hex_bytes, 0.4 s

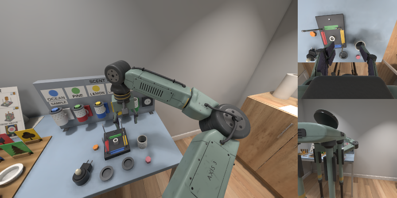R -106 338 356, -1 100 7, 96 -1 29, 72. Base. Camera 499, 0 51 86, 100 0 0

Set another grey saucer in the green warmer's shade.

4585F39EF8057A57FF668800800800
